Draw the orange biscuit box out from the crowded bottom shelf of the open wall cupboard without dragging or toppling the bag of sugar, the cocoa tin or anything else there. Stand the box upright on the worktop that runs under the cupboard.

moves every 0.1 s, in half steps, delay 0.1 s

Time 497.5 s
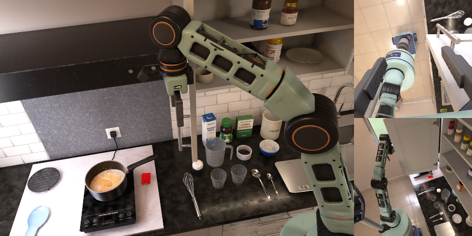C538 R491612395500600500483500599080e567600367

hold
R503496495
R507492485501502502500
R518482467503506505500
R533470448506512508500
R558452446507520512500
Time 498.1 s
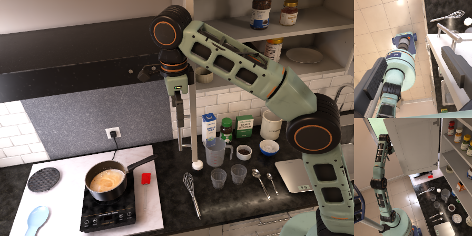C538 R492611393499600501484499599080e568599366

R583436460511530515500
R606430494512536517500
R618432533514538518500
R612448573512534517500
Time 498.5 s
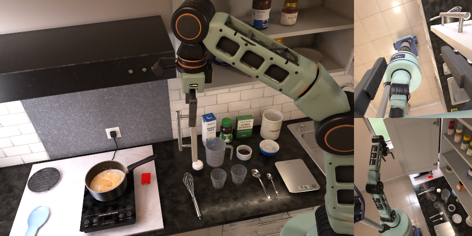C538 R502603387493600506497494600080e582594360

R599468607512530517500
R579490629510524517500
R559510643511520515500
R550524649511516513500
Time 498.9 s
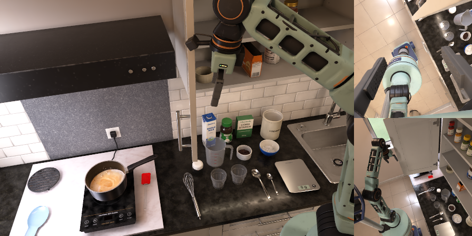C538 R518597400485598514514488598080e596592358

R543534652511514513500
R545540652511514513500
R548544649511514515500
R553548646513516515500
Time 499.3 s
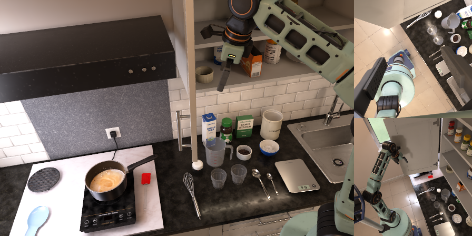C538 R525601422480596521523484596080e599592359

R556552642512518517500
R562556640514520518500
R565560636514522520500
R570564631516524520500
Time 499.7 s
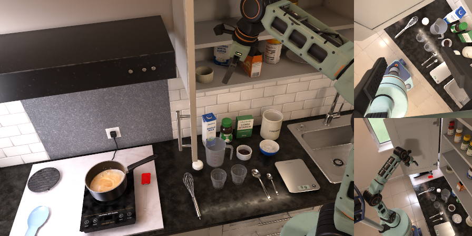C538 R533609444474592528533481592080e601592360

R575566628515526522500
R580570623515528522500
R584572618515528524500
R587576612517530524500
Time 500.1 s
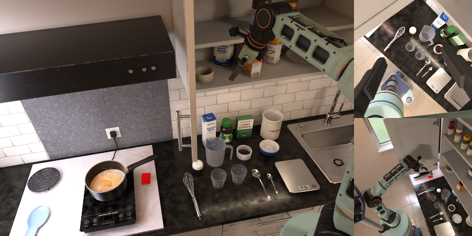C538 R543619463469587539547479586080e604592360

R590578607517532524500
R596580602517534524500
R598582599516534526500
R601584597516534526500
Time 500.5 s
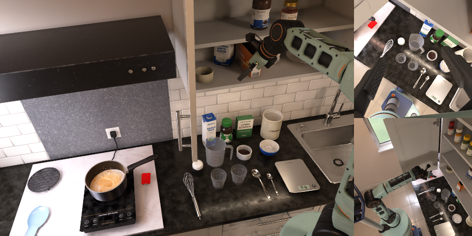C538 R556630480465579551562479575080e605592360

R608584595516534526500
R606582594516536526500
R599582595516538526500
R590576599516540526500
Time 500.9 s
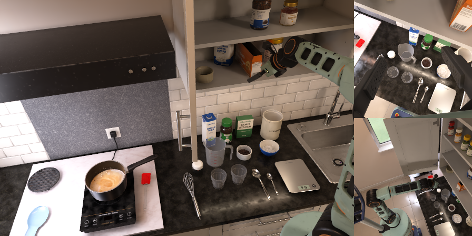C538 R571643494464569563577483562080e604592363

R581568601517542524500
R561554600517542522500
R531542595515540522500
R505528594514540520500
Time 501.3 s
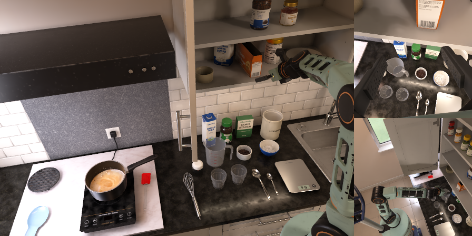C538 R585653509470559575590490543080e598594373

R495518593512540519500
R483510592510534517500
R477504591509526512500
R481502582
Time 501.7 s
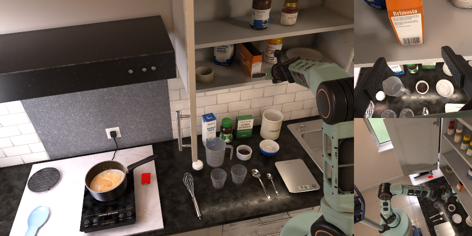C538 R585657524481551584597497524080e591597383

R489500567
R494500546
hold
hold
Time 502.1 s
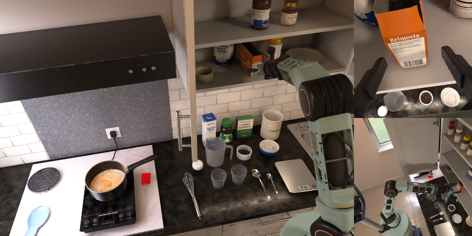C538 R583657535485549586599500517080e585601392

hold
hold
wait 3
R502496500
hold
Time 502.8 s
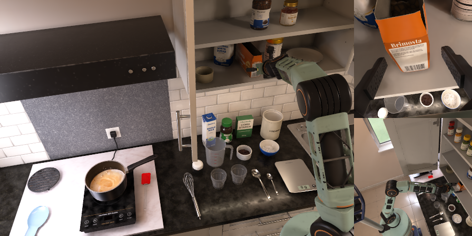C538 R582657536485548586599500517080e585602393

hold
hold
hold
R498500508
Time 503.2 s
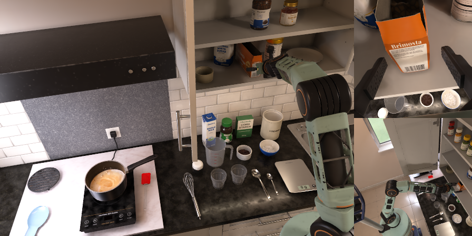C538 R582657536485548586599500517080e585602393

R498500518
R494500536
R490502551
R488500561
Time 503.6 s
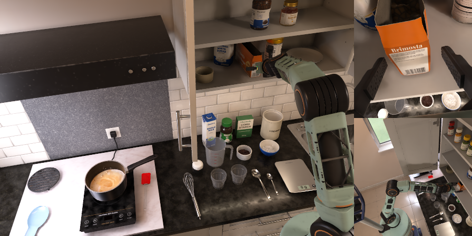C538 R582657538485548586599500517080e583603395

R490500563
R491498555
R494498544
hold
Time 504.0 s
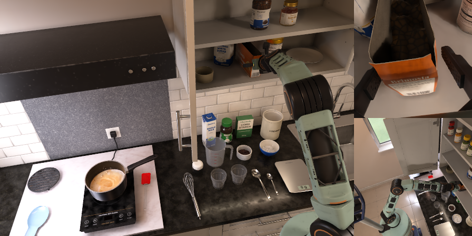C538 R580657547485549586599500517080e579608403

hold
hold
hold
hold
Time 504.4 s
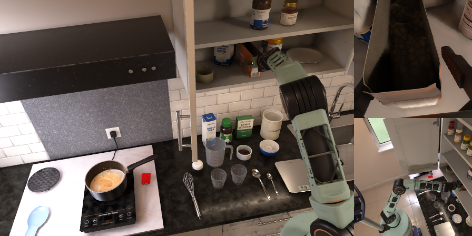C538 R579657550485548586599500517080e578611406

hold
R500500500
R500500500500500500472
hold
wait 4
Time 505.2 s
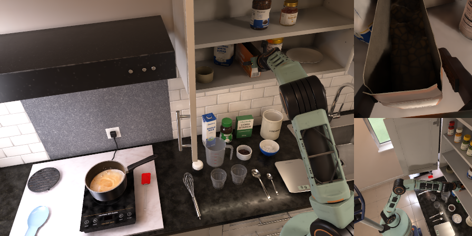C538 R579657551485548586599500517057e578611406

hold
hold
R500496500
R500490500
R500484500
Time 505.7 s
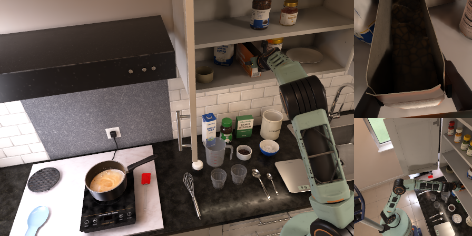C538 R579657551485549586599500517054e578611406

R502480500
R502482499
hold
hold
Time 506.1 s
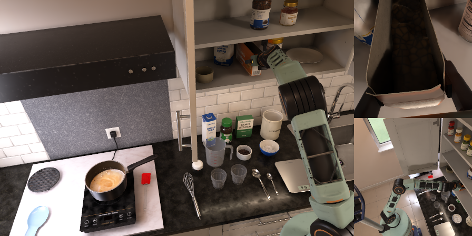C538 R579655551485549586599500517054e578611406

R500494500
hold
hold
hold
R503498488
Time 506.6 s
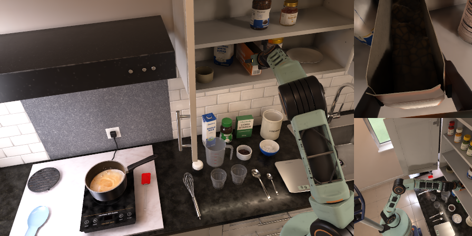C538 R579654551485549586599500517054e578611406

R506498473
R510498447
R514496421
R517496399
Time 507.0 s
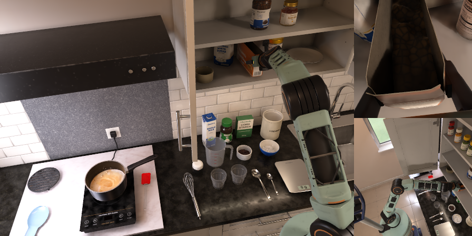C538 R580654547485549586599500517054e579609403

R518498385
R522498380
R524500378500498500500
R534500381500490500500
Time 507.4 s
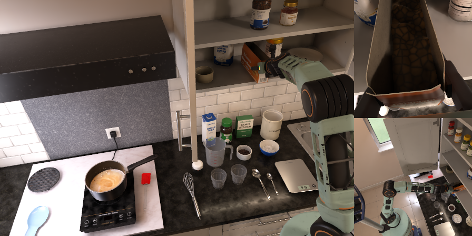C538 R583654530485548586599500517054e586600389

R544500381500480500500
R559498384500468500500
R569496387502460500500
R575496388502456500500
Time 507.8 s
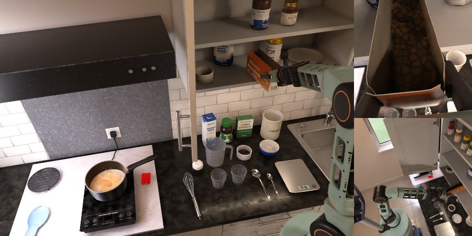C538 R590655512477549584596500527054e598594374

R575498388502454500500
R575500388502452500500
R571510389500454500500
R546542400500458502500
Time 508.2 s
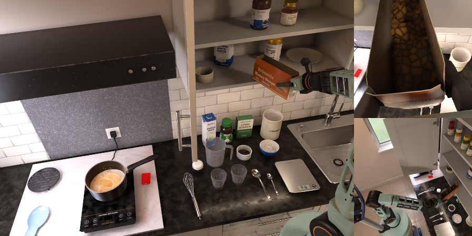C538 R601655495457548576587499549054e607592364

R515576415500466502500
R480610436500474502500
R455628453500482500500
R439636461500484500500
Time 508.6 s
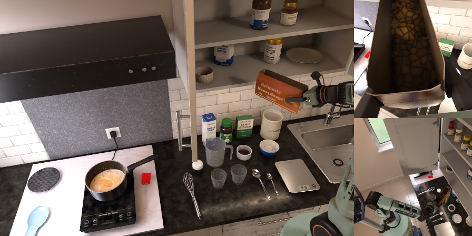C538 R603666483444548567577500564054e608592363

R430636463500484500500
R420634463500480500500
R414632462500476500500
R407628458500472500500
